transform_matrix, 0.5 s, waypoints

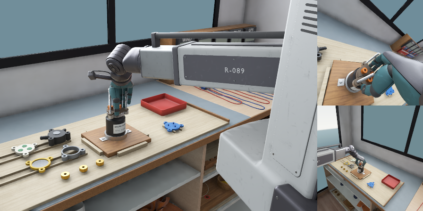R 623 320 132, 1 0 -100, 98 -21 1, 52, tips 15 13 122, 21 82 123, 3 78 123, -12 73 120, -27 74 107. Base. Camera -399 533 572, 87 -31 -38, -32 -95 3
matrix: 0.211 0.977 0.006 0.623 0.977 -0.211 -0.001 0.320 0.000 0.006 -1.000 0.132; gripper: 0.052; thumb: 0.015 0.013 0.122; index: 0.021 0.082 0.123; middle: 0.003 0.078 0.123; ring: -0.012 0.073 0.120; little: -0.027 0.074 0.107
base: 0.000 0.000 0.000

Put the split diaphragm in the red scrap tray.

matrix: 0.217 0.975 0.044 0.622 0.976 -0.216 -0.033 0.320 -0.022 0.050 -0.998 0.143; gripper: 0.037; thumb: 0.016 0.030 0.119; index: 0.020 0.067 0.122; middle: 0.004 0.071 0.122; ring: -0.012 0.072 0.120
